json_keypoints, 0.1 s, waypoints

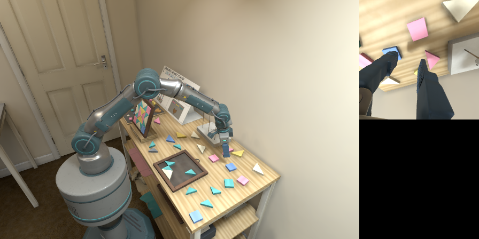R 506 -518 80, 22 -11 -97, 86 49 14, 48. Base. Camera -342 -813 840, 68 49 -55, 58 -82 -1
{"arm": {"points": [479.3, -504.5, 196.1, 476.2, -534.4, 75.0, 535.1, -501.0, 84.5]}, "base": [0.0, 0.0, 0.000]}

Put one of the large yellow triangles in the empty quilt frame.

{"arm": {"points": [522.3, -535.9, 184.5, 530.8, -566.1, 63.7, 580.5, -520.6, 75.2]}, "base": [0.3, -0.8, 0.000]}
